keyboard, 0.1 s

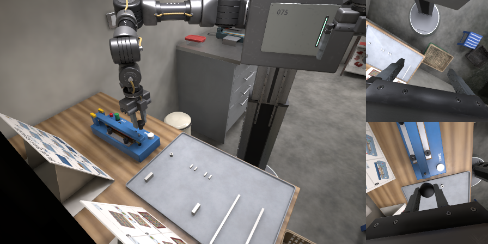R -183 520 635, 1 100 -1, 62 0 79, 33. L 457 249 586, 0 100 0, 96 0 -30, 110. Camera 714, -2 64 77, 100 2 0

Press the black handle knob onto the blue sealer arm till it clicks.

R> a1 f3 w1 x10
